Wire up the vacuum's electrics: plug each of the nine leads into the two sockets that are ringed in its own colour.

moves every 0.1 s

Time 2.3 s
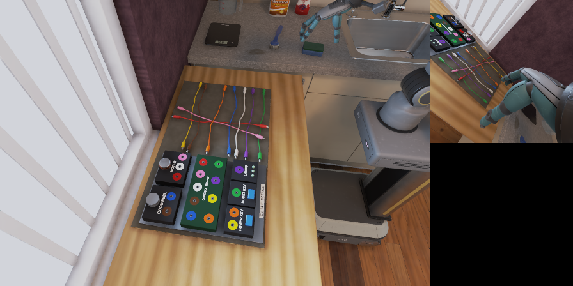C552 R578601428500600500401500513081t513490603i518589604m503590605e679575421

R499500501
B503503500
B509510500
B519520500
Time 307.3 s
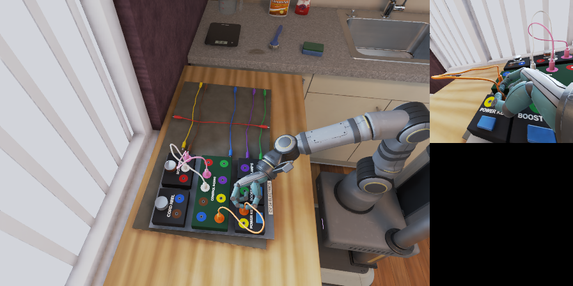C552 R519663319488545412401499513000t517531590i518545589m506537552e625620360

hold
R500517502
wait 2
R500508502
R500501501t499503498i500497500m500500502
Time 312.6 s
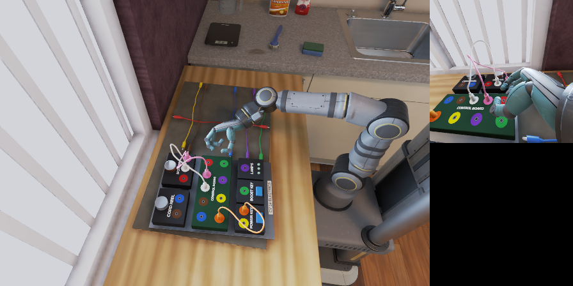C552 R499654363475561425406503533010t515523591i514556592m506536562e609620364

R455504553510512497500
R456511550510512497500
R460521544509511498500
R471533529508510498500
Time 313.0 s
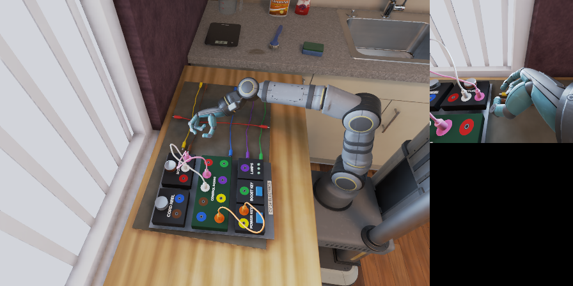C552 R485658380469570436411502545010t515523591i514556592m506536562e597622371

R483540514506508499500
R492537503504505499500
R497529498503503499500
R499518498
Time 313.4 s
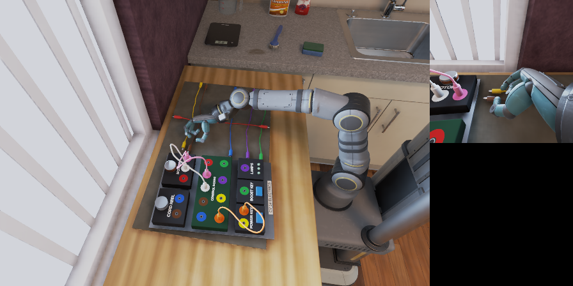C552 R481668384465573442414500551010t515523591i514556592m506536562e593624373

R500509499501501500500
hold
hold
hold
R498502501
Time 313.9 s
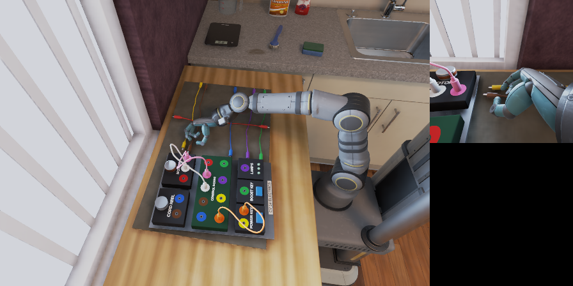C552 R480672384465574443415500552010t515523591i514556592m506536562e593624373

R496506503
R494511504500499500500
R494514504
R495512500500499500500
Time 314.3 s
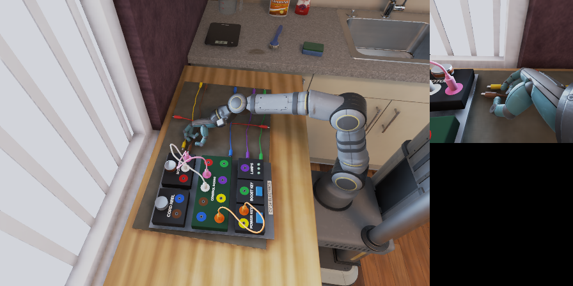C552 R479675384465574443415500552010t515523591i514556592m506536562e591625374

R498509495500499500500
R499506491
R500505490
R499504491
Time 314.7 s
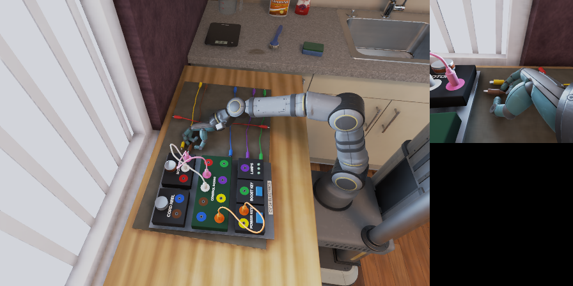C552 R478677382466574442414500551010t515523591i514556592m506536562e590625374

R499503493
Rm499500501
Rt500499500
hold
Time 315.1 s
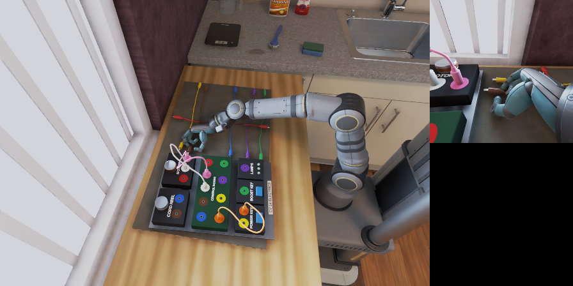C552 R478678381465574443414500551009t515524590i514556591m505536562e590625374

hold
hold
Rm500501500
Rt499498501
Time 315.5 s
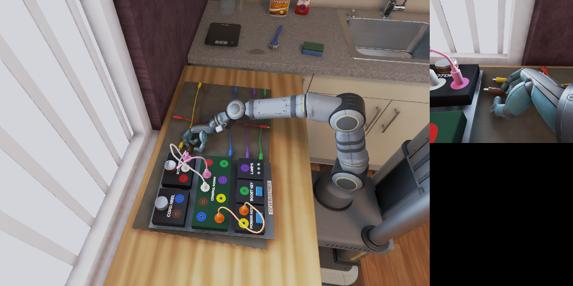C552 R478678381465574443414500551010t515524590i514556591m505536562e590625374

hold
Ri500500501
hold
hold
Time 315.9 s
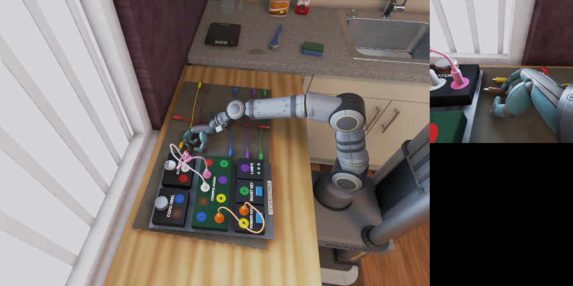C552 R478678381465574443414500551010t514524590i515556592m505537562e590625374

R500500499m501500501
R499498499
R499498498
R498499498t500498501
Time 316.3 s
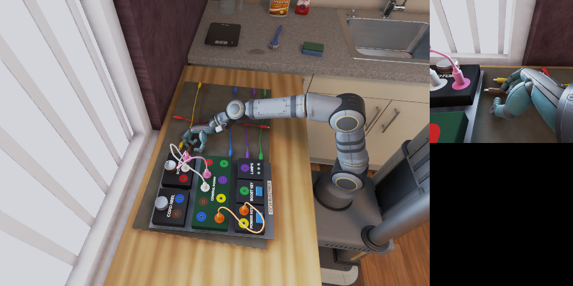C552 R478677380466574443414500551012t514522591i514556592m506537563e590625373

R499501497t501500500
R499503497t500501500m499499500
R500503497i500500499m499499499
Rt500501499
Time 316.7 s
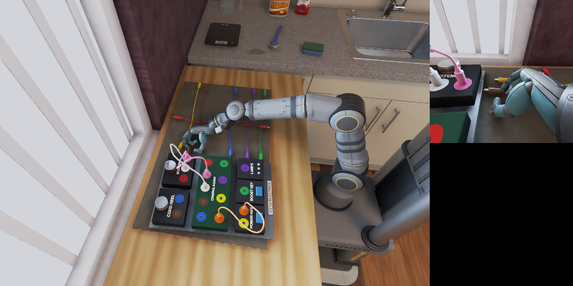C552 R478678380466574443414500551011t514522591i514556592m505536563e590625373

hold
hold
hold
hold
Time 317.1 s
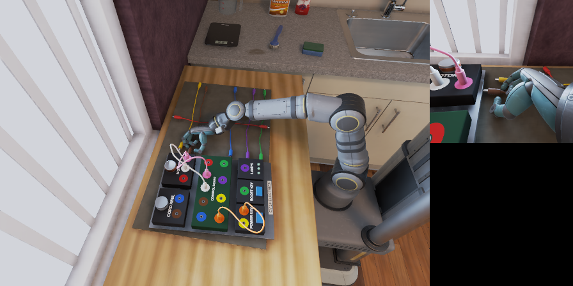C552 R478678379466574443414500551010t515523590i515556591m505536562e590625373

Rt500500501i500500501m500501500
hold
hold
hold
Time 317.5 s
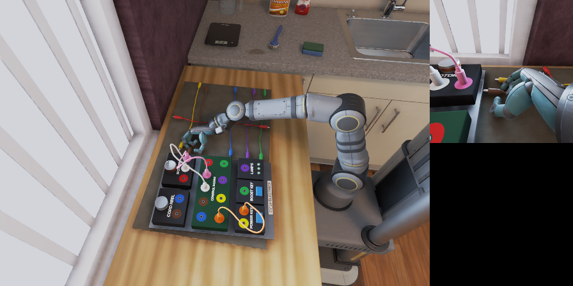C552 R478678379466574443414500551011t515523590i515556592m505537562e590625373

hold
hold
Rt499500501
hold
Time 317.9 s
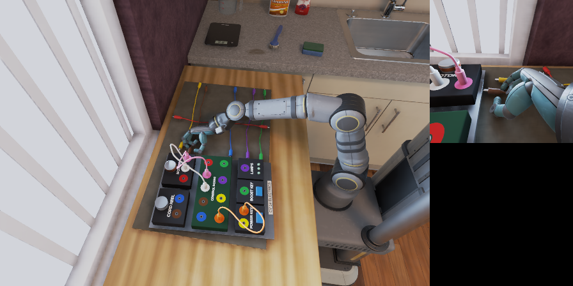C552 R478678379466574443414500551010t515523590i515556592m505537562e590625373

R499501499i499500501
R499499499i499500500
R499498499
R499498498
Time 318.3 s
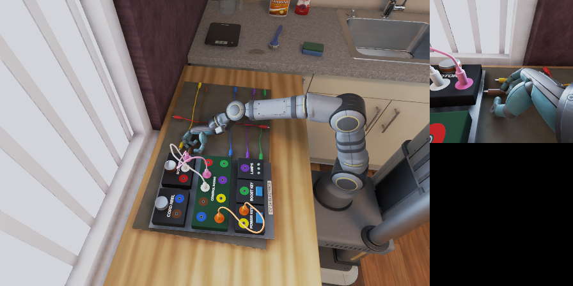C552 R478677379466574442414500551010t514523591i514556592m505537562e590625373

R499499498
R499501497
R499503498t501500499
hold
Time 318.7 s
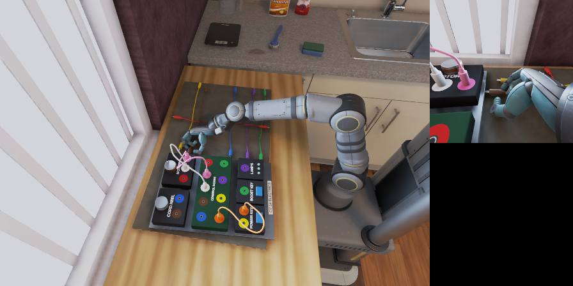C552 R478677378466574443414500551011t514523591i514556592m505537562e590625373

hold
Rm500500501
Ri500499500
Ri500499500
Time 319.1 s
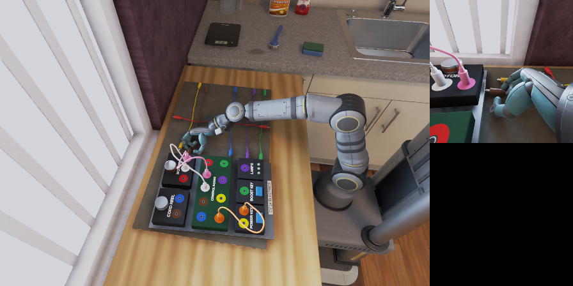C552 R478678378466574443414500551010t515523590i514556592m505537562e590625373

Ri500499500
Ri500499500
Ri500500501m501500500
Rt500505500i501495500
